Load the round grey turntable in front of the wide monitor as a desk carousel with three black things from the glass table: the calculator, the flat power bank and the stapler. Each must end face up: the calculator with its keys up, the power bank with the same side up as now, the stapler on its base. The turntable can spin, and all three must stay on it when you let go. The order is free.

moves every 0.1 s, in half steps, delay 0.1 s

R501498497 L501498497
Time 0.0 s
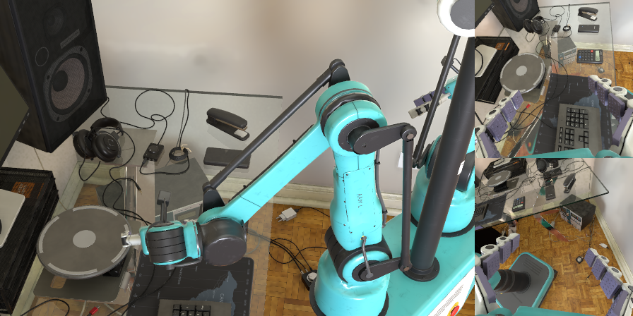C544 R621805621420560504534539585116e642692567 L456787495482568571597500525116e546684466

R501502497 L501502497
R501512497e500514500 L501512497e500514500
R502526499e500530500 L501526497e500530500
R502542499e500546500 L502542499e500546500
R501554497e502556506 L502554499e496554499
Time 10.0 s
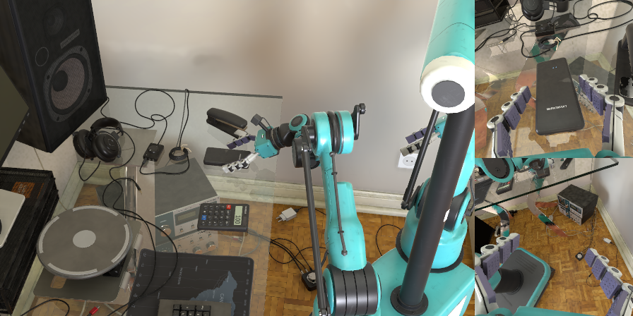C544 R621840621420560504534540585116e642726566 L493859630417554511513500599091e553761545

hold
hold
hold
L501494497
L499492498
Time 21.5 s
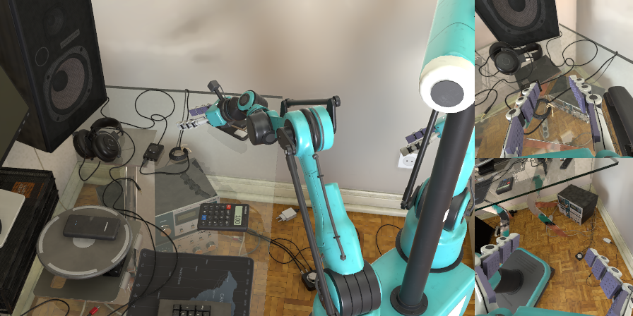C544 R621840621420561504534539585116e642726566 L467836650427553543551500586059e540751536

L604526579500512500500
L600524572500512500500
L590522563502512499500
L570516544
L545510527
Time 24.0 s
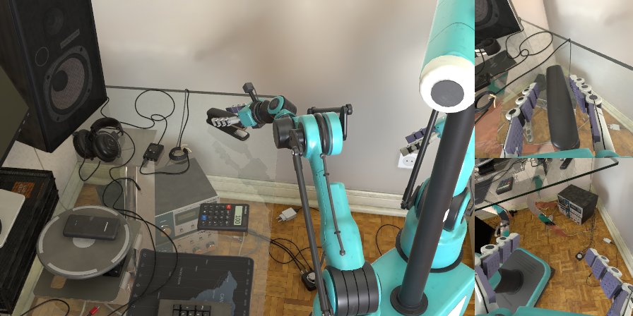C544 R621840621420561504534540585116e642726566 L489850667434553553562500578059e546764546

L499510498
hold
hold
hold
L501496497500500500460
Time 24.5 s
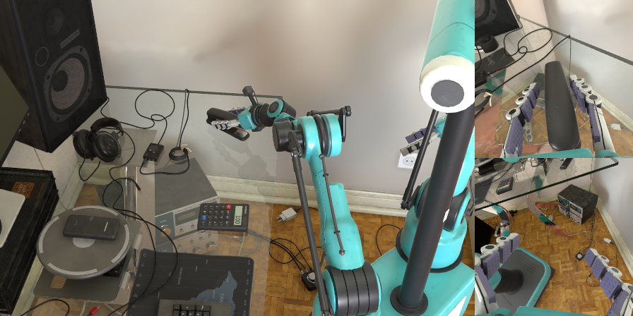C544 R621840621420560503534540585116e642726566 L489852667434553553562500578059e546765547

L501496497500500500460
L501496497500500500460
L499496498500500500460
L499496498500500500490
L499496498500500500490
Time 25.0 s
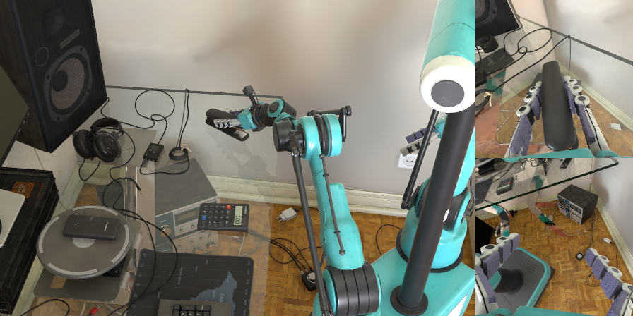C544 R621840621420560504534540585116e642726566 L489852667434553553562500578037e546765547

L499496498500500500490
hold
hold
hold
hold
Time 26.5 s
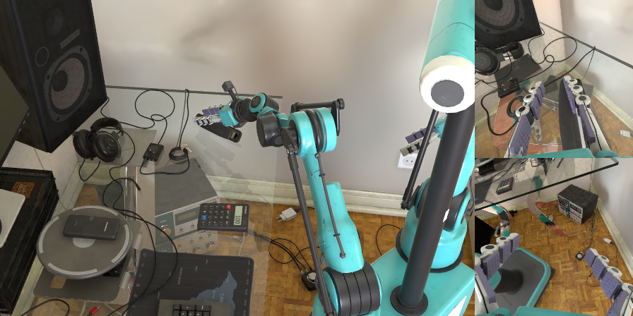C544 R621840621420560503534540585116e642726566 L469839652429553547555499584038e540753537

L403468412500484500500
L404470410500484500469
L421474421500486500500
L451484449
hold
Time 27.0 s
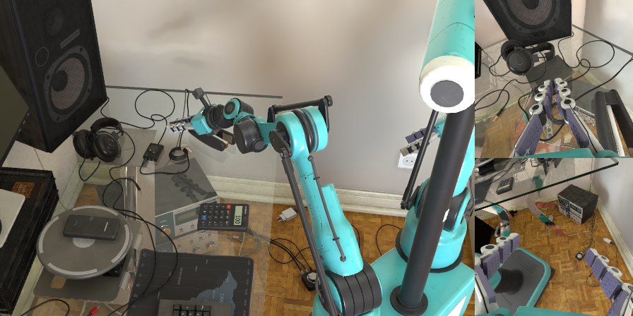C544 R621840620420560504534540585116e642726566 L450834635425553540546499589000e534747530

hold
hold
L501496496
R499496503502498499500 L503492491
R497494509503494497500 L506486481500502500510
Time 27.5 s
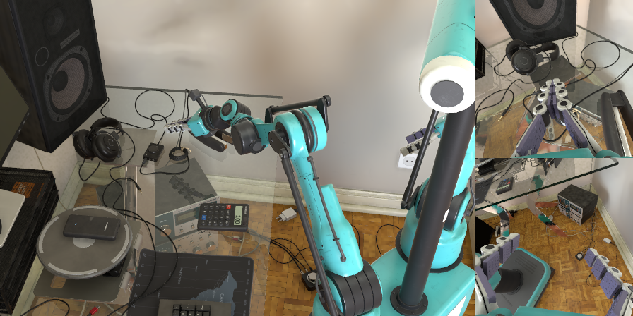C544 R621840621420561503534539586116e642726566 L450834635425553539546500589000e534746529

R491492524508486493500 L515472463499504498509
R485490539514478491500 L523460444497506499526
R480488553519470487500 L534450423497508499500
R476486561523466486500 L540448411497508499536
R468486563525464485500 L544448405499508496500
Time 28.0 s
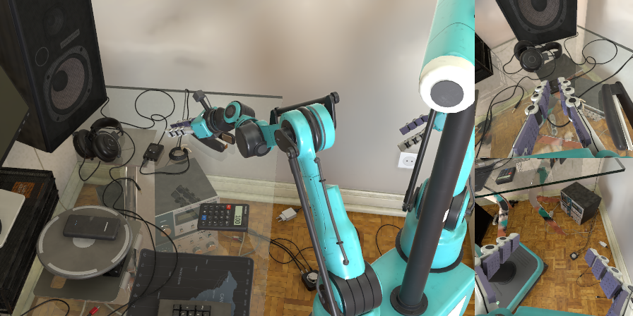C544 R618838630425566496521529594116e638726568 L456826623427554542550500587041e538736518

R464486563525464485500 L546450403499510496523
R460488562525464487500 L549454401499510496500
R457488561523464488500 L549458401499510498500
R453490560523462488500 L549464408499508498500
R450490559523462488500 L544470416497508499500
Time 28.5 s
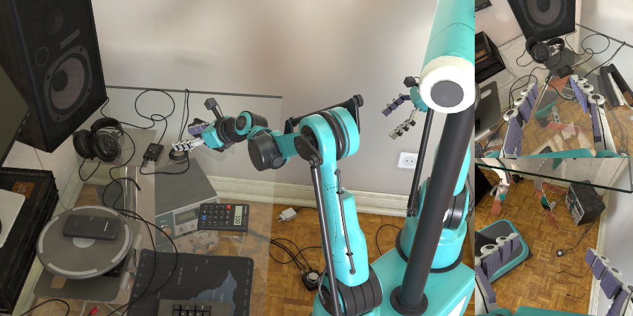C544 R609836644434574489495511599116e632728573 L466817602432556547556500583063e546723498

R445490556524462490500 L533480436
R444490553524462490497 L521488457499504498500
R439490550522462491500
R436492549522462491495 L503496491
R434492547522462491500
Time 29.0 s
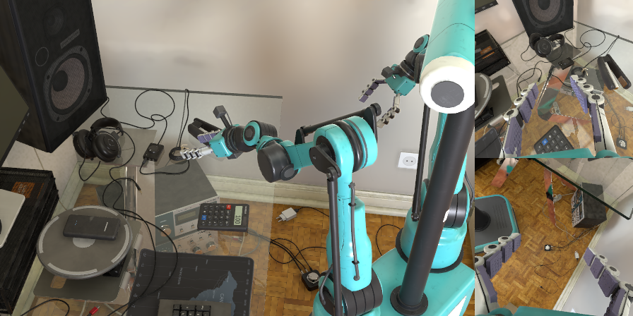C544 R596835656445582483466496594111e626730578 L471815594434557548559500581064e550720489

R432494544523462492497
R429494541523462492500
R426494537523460492500
R422494537523460492497
R420494533521460493495
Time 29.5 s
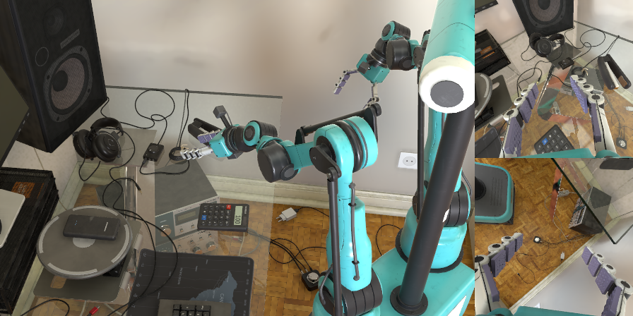C544 R581835665455588482439485578105e618733583 L471815594434557548559500581063e551720488

R419496529522460495500
R418496525522460495497
R415496524522460495500
R412496521522460495500
R411498517520460496500
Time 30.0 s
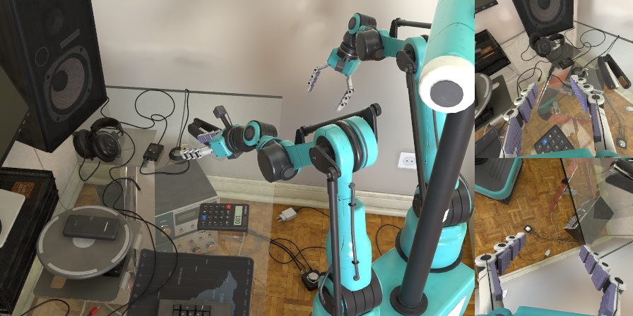C544 R563835671465592483418478553100e609737587 L471815594434557548559500581064e551720488

R411498513520460496495
R410498509520458496500
R408498508520458496500
R406498504520458496497
R405500500520460496495
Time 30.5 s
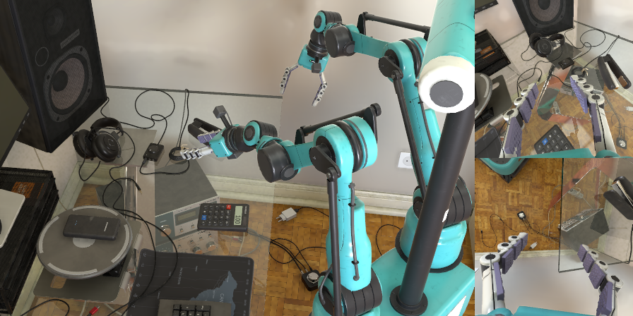C544 R543835674473595487405477522092e599742589 L471815594434557548559500581064e551720488

R406500496520460496500
R404500492520458496497
R404500490520458496500
R403502486518458496500
R401502482518458496500
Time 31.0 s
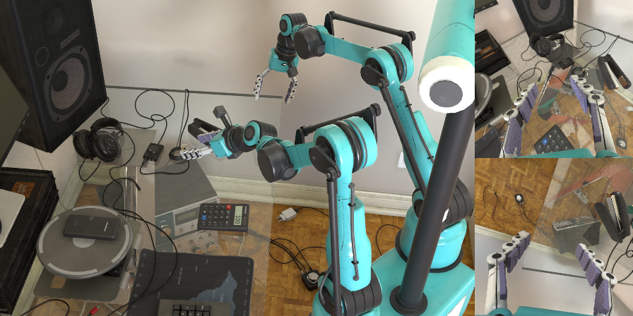C544 R520836673481598493403480485087e588747589 L471815594434557548559500581064e551720488

R402502478518458496500
R403502473518458496500
R404502471518458496500
R404504467518458496500
R404504465518458498500
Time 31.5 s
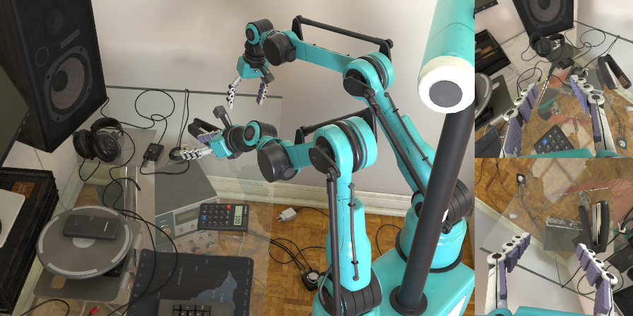C544 R499838667485599501413487453087e578753587 L471815594434557548559500581064e551720488

R404506460518458498500
R406504458518458496500
R409508455518458496500
R415512454516460497500
R430520462512468498500
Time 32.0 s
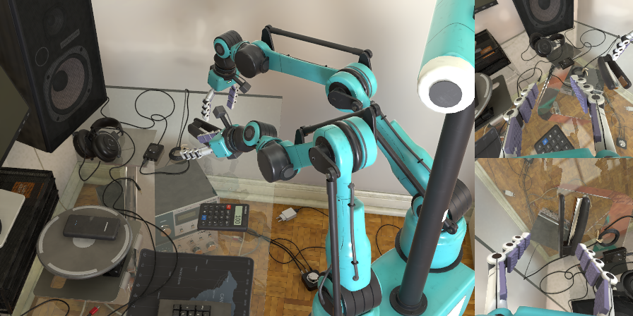C544 R479840658487599509432497427087e567759583 L471815593434557548559500581064e551720488

R450526470510478499500
R473528482506486500500
R489522491
hold
R499502498
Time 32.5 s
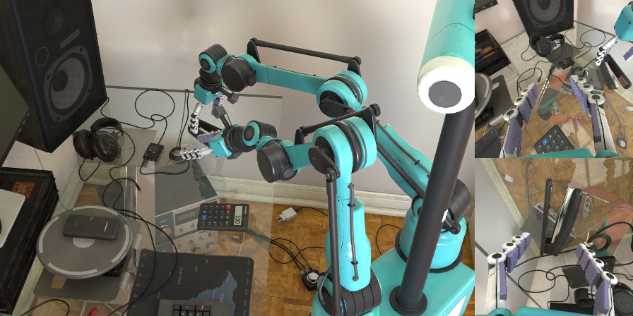C544 R474845656486598511438500422087e564762581 L471815593434557548559500581064e551720488

hold
hold
hold
hold
R502494499 L502496499
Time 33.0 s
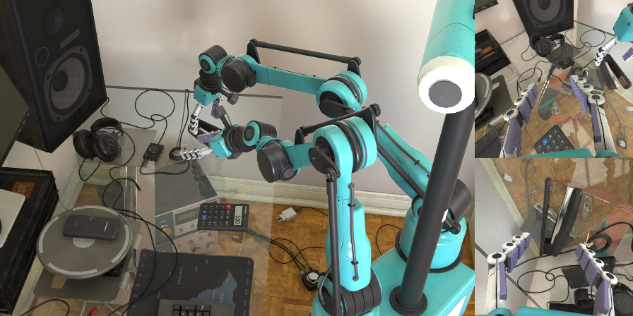C544 R474845655486598511438500422087e564762582 L471815593434557548559500581063e551720488

R503492497 L503496501
hold
hold
hold
R500502500
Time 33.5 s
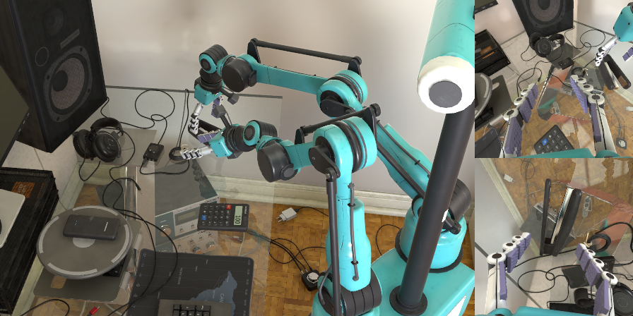C544 R474845655486598511438500422087e564761581 L471815594434557548559500581064e551720488

R500510500
R500526500
R502540499
R501548497
R501544497
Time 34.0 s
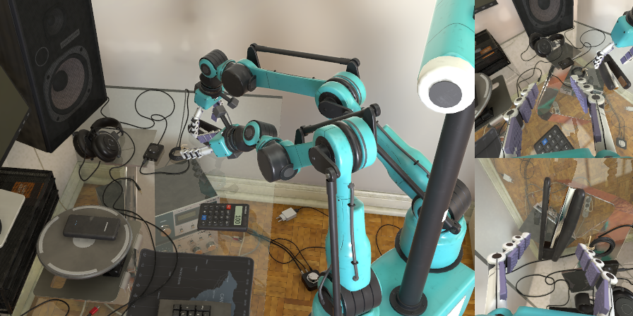C544 R474851655486598511438500422087e563764582 L471815594434557548559500581063e551720488

R501532497
R501518497
R502508499
hold
hold
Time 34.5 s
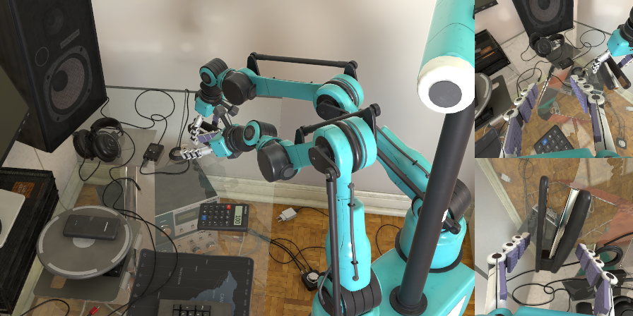C544 R474857655486598511438500422087e562766583 L471815594434557548559500581064e551720488

R499496498499500498460
R499496498499500498460
R499496498500500500460
R502496499500500500460
R502496499500500500460
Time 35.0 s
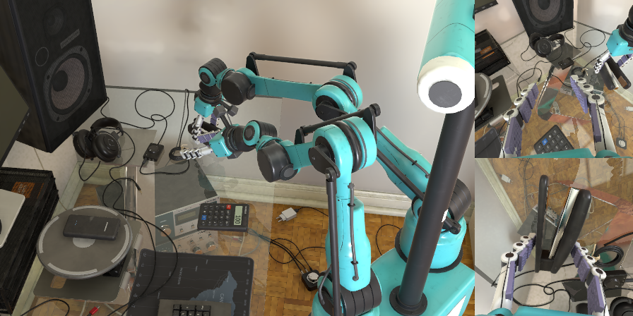C544 R474857655487599511438500422057e562766583 L471815594434557548559500581064e551720488

R502496499500500500490
R502496499500502500490
R502496499500502500490
hold
hold
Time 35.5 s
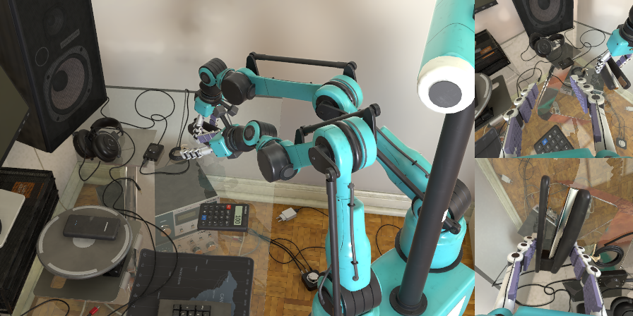C544 R474857655487599511437500422056e562766583 L471815594434557548559500581064e551720488

hold
hold
R501490497
R501482497498500501500
R501468496497500503500
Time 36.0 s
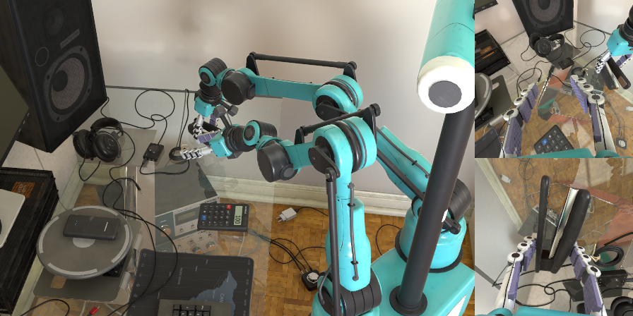C544 R474856655487599511437500422056e562766583 L471815594434557548559500581063e551720488

R499456492494500506500
R494454483485500511500
R492458475477500518500
R490470470470502523500
R489476466465502527500 L502498499
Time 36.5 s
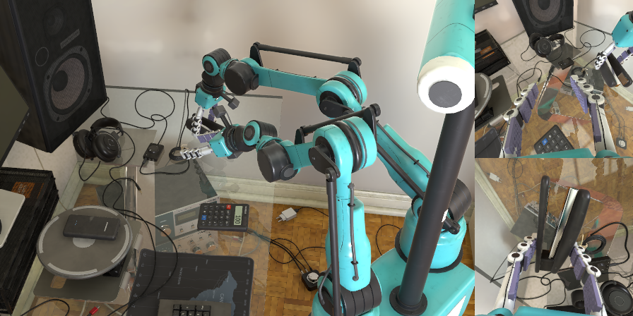C544 R472848651476597496438482424056e565763584 L471815594434557548559500581063e551720488

R487480462463502527500
R485480463461502530500
R485480463461502530500
R485478463461500530500
R487478462461500528500
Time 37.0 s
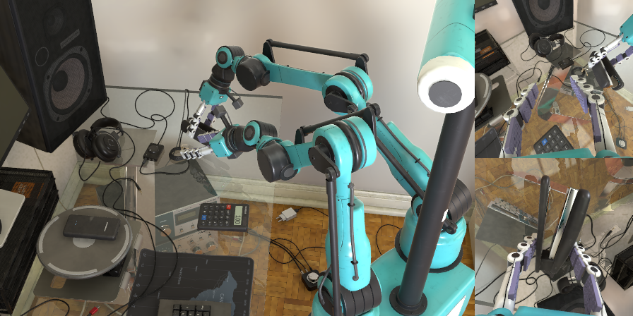C544 R469845644458587473443452433056e569763588 L471815594434557548559500581064e551720488

R487478462461500528500 L501496497
R487478462461502528500
R485480463461502530500
R485480463461502530500
R488480464461502530500
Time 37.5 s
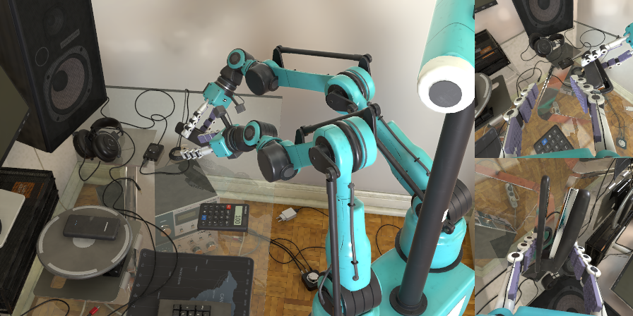C544 R466841636441565452456424452056e570766592 L471815594434557548559500581064e551720488

R488478464461500530500
R488478464461500530500
R488478464461500528500
R488478464461502528500
R488478464463502527500
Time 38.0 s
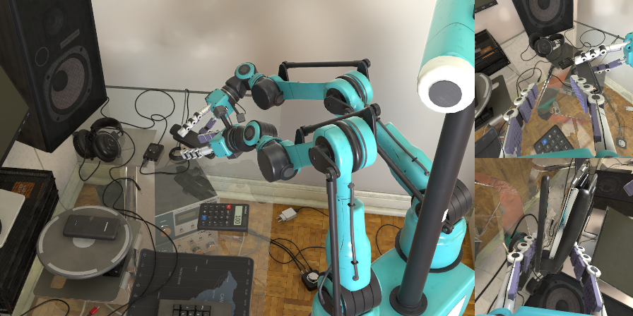C544 R463838629430535438474406477057e570773595 L471815594434557548559500581063e551720488

R488478464463502529500
R489478468465500527500
R491480472468500523500
R493484479477500518500
R497490484485500511500
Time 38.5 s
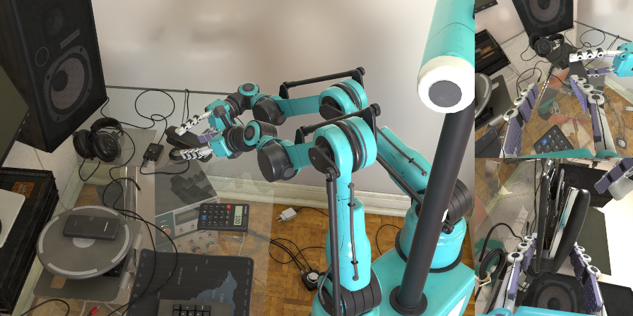C544 R460834622425504434493400502057e567780596 L471815594434557548559500581063e551720488

hold
hold
hold
hold
hold
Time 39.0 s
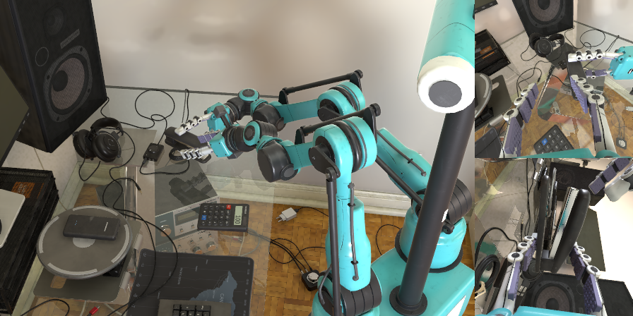C544 R460834622425501434494400504057e567781597 L471815594434557548559500581064e551720488

R499494498
hold
hold
hold
R501496497 L505498503
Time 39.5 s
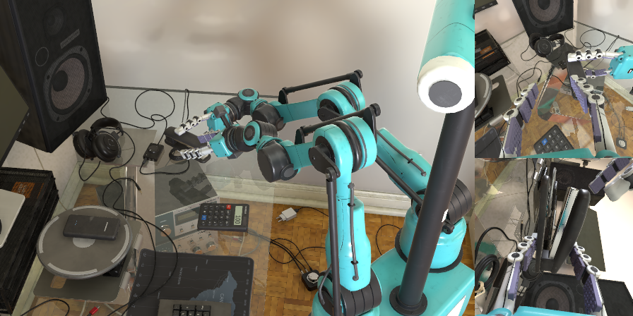C544 R460834622425502434494400504057e567781596 L471815594434557548559500581064e551720488

L512498511
L523500526500504500500
L534504539498506501500
L535510547498506501500
L530516551500506500500
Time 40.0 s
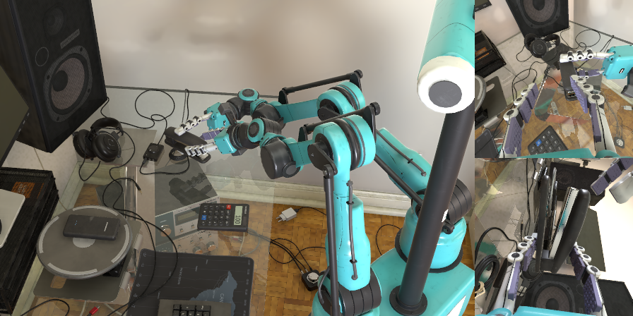C544 R460834621425502434494400504057e567781596 L476816601435557550561501579063e550721492

L508522550
L487530544500504500500
L471534539
L461538534
L460536530
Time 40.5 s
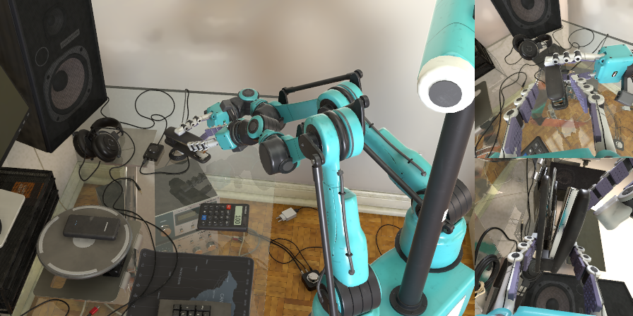C544 R460834622425502434494400504057e567781596 L473823610436557551562501578064e546725503

L461534528
L468528523
L477520518
L485512511
L491504505
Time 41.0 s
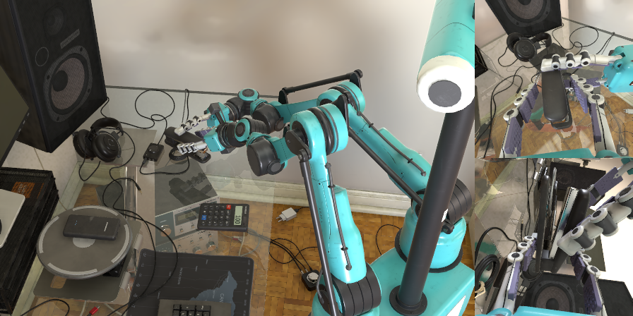C544 R460834622425502434494400504057e567781596 L466830615436557551563501578064e541730511

hold
hold
hold
L501496497500500500460
L501496497500500500460
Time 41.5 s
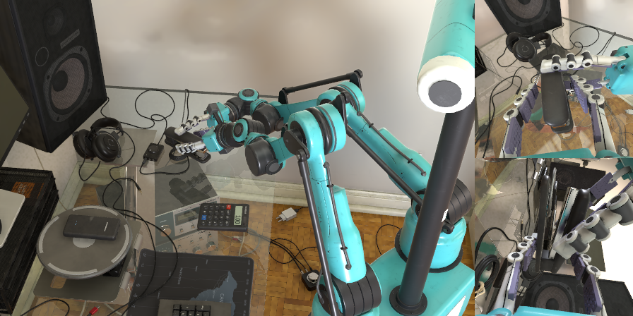C544 R460834622425502434494400504057e567781596 L466830616436558551562501578064e540731512

L501496497500500500460
hold
L499498498502500499460
L500496500502500499490
L500496500500500500490
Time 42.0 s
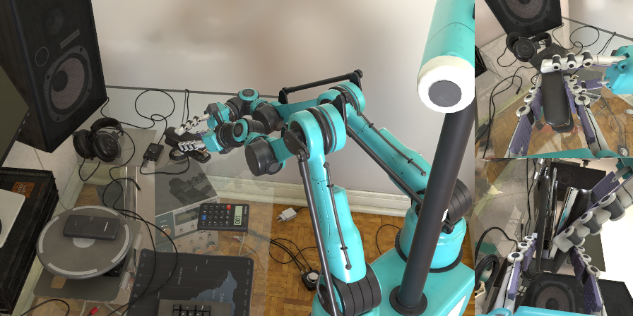C544 R460834622425502434494400504056e567781596 L466830615436558551563500578037e540730512

L502496499500500500490
hold
hold
hold
hold
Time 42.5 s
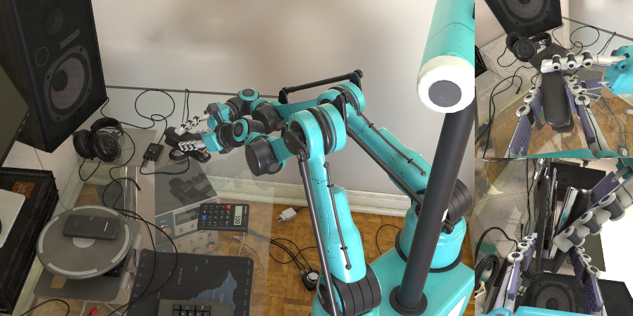C544 R460834622425502434494400504056e567781596 L466830616436558551562501578037e540730512

hold
hold
R501496496500500500540
R501496496500500500540
R501496496500500500540
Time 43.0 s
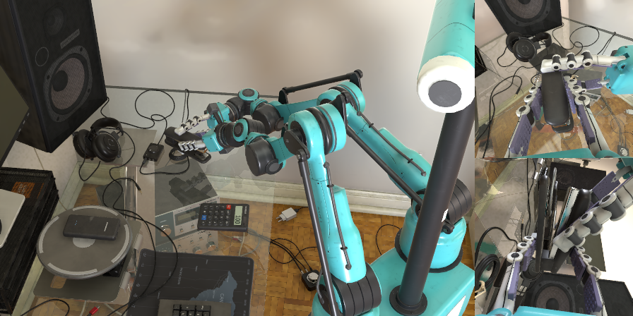C544 R460834621425502433494400504071e567781596 L466830616436558551562500578037e540730512

hold
hold
hold
R503496501
R509496508
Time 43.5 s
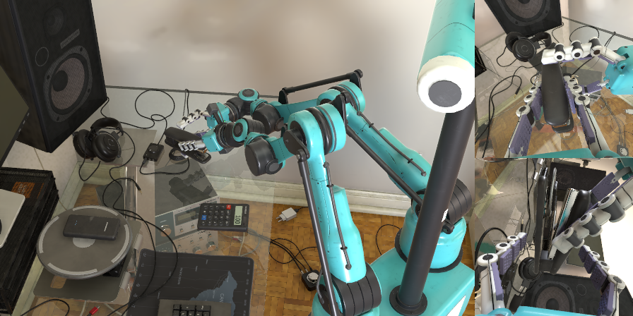C544 R460834622425502434494400504098e567781596 L466830616436558551563500578037e540731512

R523496520 L496494495
R543496534 L489492491503496501500
R563492544501500502503 L470486479503492501500
R579486547 L447480463503486501500
R589480540500500500511 L425474445500482500500
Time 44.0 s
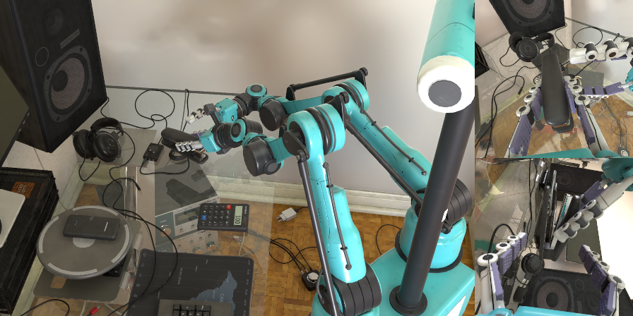C544 R470833629425501434495400504101e572780600 L461829613434557549559500580037e539730511

R597472525 L410468431500478500500
R597466512500500500508 L402466421501476502500
R592464503 L400468415501474502500
R576468500 L401472411501474502500
R554478497 L402476408501474502500
